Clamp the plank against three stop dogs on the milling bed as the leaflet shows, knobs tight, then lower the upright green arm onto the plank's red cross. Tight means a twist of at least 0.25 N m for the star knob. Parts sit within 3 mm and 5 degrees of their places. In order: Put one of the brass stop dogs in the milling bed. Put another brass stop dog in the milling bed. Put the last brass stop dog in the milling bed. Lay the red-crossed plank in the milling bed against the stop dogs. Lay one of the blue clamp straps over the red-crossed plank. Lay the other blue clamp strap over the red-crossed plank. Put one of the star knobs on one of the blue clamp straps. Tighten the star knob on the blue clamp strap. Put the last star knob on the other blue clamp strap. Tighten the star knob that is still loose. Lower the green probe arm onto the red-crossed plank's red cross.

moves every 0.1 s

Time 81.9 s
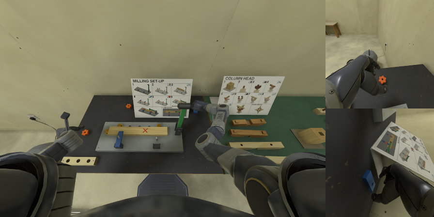C554 R567675382506567574400500507036t515512624i515581625m506544574r490540566l479539560e550619285 L374642320493576564599500511037t515489624i515418625m506456574r490460566l479461560e379581221 E500554

R502512499t500505500i500495500
R501513499t500504500i500495500
R500510499t500504500
R501505499i500496500
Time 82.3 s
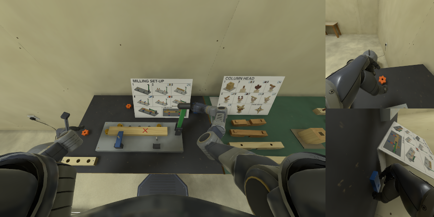C554 R567681382506567574400500507027t515518624i515575625m506544574r490540566l479539560e552618286 L374642320493576564599500511037t515489624i515418625m506456574r490460566l479461560e379581221 E500554

R501502499t500504500i500496500
Rt500504500i500496500
Rt500504500i500496500
Rt500504500i500496500
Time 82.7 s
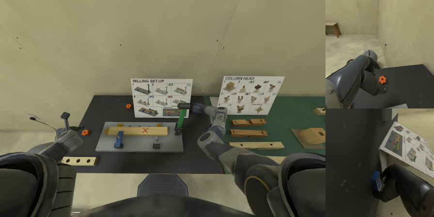C554 R568681382506567574400500508021t515521624i515571625m506544574r490540566l479539560e552618286 L374642320493576564599500511037t515489624i515418625m506456574r490460566l479461560e379581221 E500554

Rt500504500i500496500
Rt500504500i500496500
Rt500505500i500495500
Rt500505500i499500500
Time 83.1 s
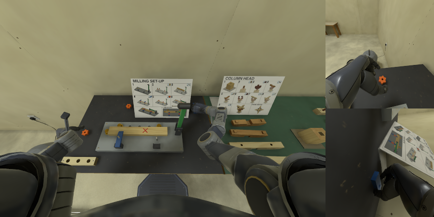C554 R568681382506567574400500507015t515526625i515568626m506544574r490540566l479539560e552618286 L374642320493576564599500511037t515489624i515418625m506456574r490460566l479461560e380581221 E500554

Rt501507498i501493498m500500499l500500499
Rt501514496i502485496m500500497r500500497l500500498
R500498498t501512496i502486496l501500497
R501490494t501509497i501489497m500500497r500500497
R502480489t501509498m500500497r500500497l501501497
